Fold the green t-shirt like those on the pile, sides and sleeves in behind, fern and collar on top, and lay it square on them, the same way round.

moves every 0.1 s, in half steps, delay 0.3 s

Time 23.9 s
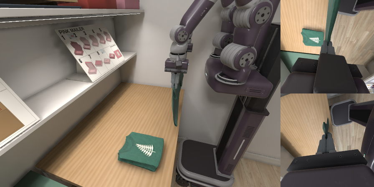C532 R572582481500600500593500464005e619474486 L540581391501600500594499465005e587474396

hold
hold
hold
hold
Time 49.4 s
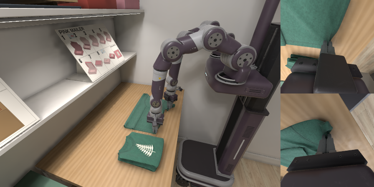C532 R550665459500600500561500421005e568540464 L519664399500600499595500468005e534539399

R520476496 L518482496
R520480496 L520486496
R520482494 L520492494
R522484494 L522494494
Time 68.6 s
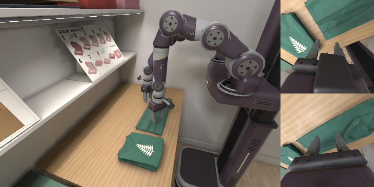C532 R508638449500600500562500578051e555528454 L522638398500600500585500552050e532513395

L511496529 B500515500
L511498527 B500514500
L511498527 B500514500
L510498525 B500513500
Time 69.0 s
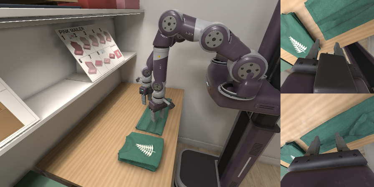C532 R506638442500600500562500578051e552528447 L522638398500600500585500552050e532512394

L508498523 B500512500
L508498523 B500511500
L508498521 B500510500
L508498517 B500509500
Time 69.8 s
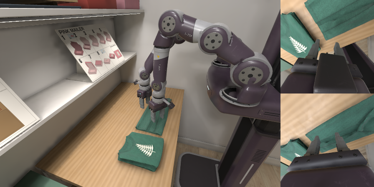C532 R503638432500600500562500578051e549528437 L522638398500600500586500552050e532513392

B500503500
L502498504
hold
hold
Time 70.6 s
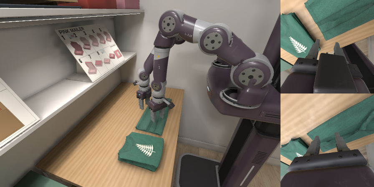C532 R502638430500600500562500578051e548528435 L522638399500600500586500552050e533513392

R497500492 L506502501500494500500
R495502486500496500500 L508504501500488500500
R490504483500492500500 L510506501500484500500
R488506477500490500500 L512510499500480500500
R488508475500488502500 L512512499500476500500
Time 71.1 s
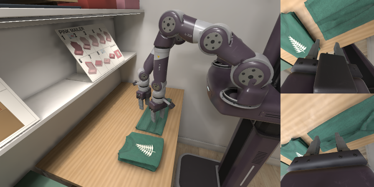C532 R502638429500600500562500579051e548529434 L522638399500600500584500554050e533513392

R486510475500488502500 L512512501500474500500
R488512477498488500503 L512514503500476500503
R490514479498488500500 L512516503500476500500
R490514479500488502500 L510516501500474500500
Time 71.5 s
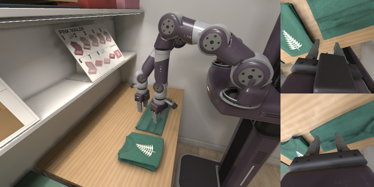C532 R499640425500600501556499583051e547533431 L524641399500600500575500566050e532515393

R490514481500490502500 L508516501500476500500
R494516482500490500500 L506516501500476500500
R497518484500490500500 L504516502500478500500
R497520486498490502500 L504518502500482500500
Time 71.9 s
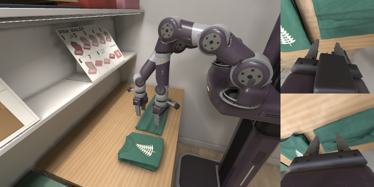C532 R496643420500600500548500588054e546539429 L526644399500600500561500579053e533519395

R497522488 L502520502502488500500
R497522488500496500500 L502522502502490502500
R499524490500494500500 L504522500500492502500
R499528490 L504522502500492500500
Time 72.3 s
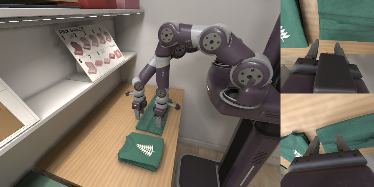C532 R494648416500600500541500591054e546545427 L527649399500600499547501588053e533523396

R499532490500496502500 L502524502500492500500
R501530492500496502500 L500524502500492500500
R502528496500496500500 L502522500500492500500
R502524496500496500500 L502518500
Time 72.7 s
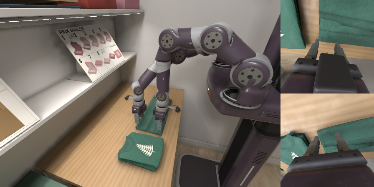C532 R493654414501600500538500593054e546553425 L527654399500600500541500591053e533528396

R502518498 L502514500502496500500
R504510500 L502508500
L502502500500498502500
R502500500
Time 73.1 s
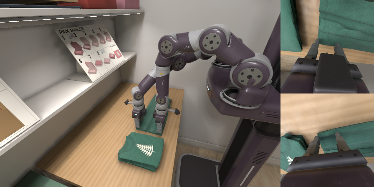C532 R493660412501600501535499594054e547561425 L527660400500600499536500593053e533534396

L502498502
hold
hold
hold
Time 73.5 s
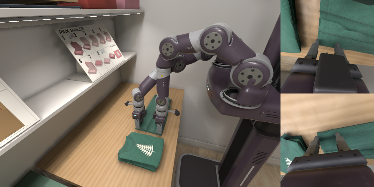C532 R493662412500600501535499594054e547563425 L527661399500600500534500594053e534535395

R504500502 L502500500
R504504502 L502504500
R502506500 L502504500
R502506500 L502504500
R502504500 L502504500
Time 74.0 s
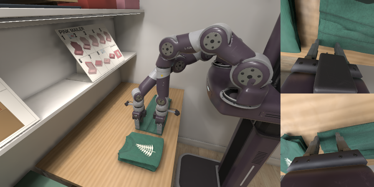C532 R493662412500600500535499594054e547563425 L527661400500600500534500594053e534535395

R502504500 L502504500
R502506502 L502504500
R502506502
L502504502
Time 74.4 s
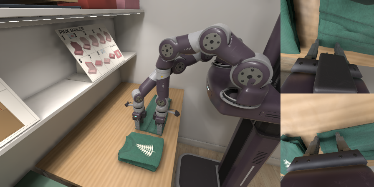C532 R493664412500600501535499594054e548565425 L527662400500600500534500594053e534537395

hold
L502502500
hold
hold
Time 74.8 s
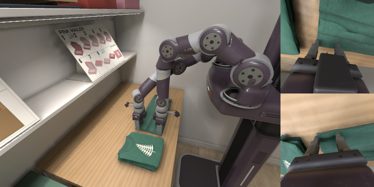C532 R493664412500600500535500594054e548566425 L527663400500600500534500594053e534538395

R502504502500498500494 L502502500500500498494
hold
R504504502500500500500 L502504500
R504504502
R504506502500500500494 L502502500500500500494
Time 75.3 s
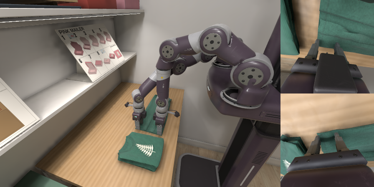C532 R493664412500600500534500594048e548566425 L527663400500600500534500594048e534538395

hold
R504504502500500500494 L502504500500500500495
hold
R504506502502500500495 L502504500500500500494
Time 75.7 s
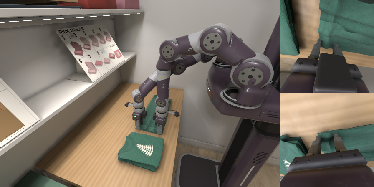C532 R493664412500600500534500594042e548566425 L527663400500600500534500594042e534538395

hold
R504504502500500500493 L504502498500500498494
hold
R504506502500500500495 L502504500498500500494
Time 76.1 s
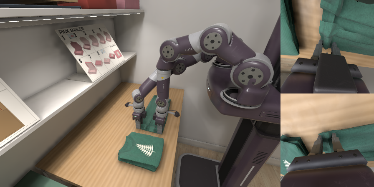C532 R493664412500600500534500594032e548566425 L527663400499600500534500594032e534538395

hold
R504506502500500500493 L504504500500500498494
R504504502
R504504502502500498494 L502504498500500500493
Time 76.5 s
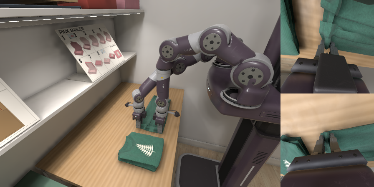C532 R493664412500600500534500594022e548566425 L527663400499600500534500594021e534538395

hold
R504506500500500500496 L504504498500500500496
hold
R504506502
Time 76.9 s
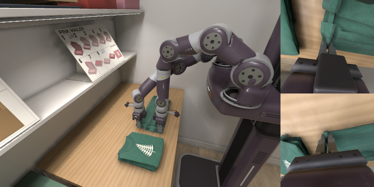C532 R493664412500600500535500594011e548566425 L527663400499600500534500594011e534538395

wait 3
R504504502
hold
R504506500
hold
